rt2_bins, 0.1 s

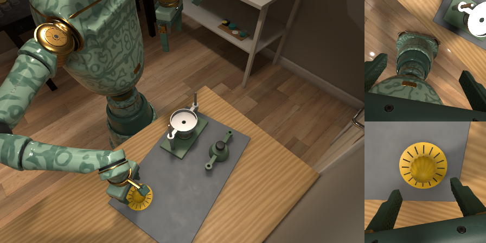R 362 -489 91, -1 0 -100, 2 -100 0, 74. L 348 -20 350, 0 0 -100, 0 -100 0, 110. Base. Camera 633 -632 826, -23 51 -83, 94 34 -5

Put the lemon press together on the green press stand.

0 131 128 121 128 128 128 83 128 128 128 128 128 128 0 128 128 128
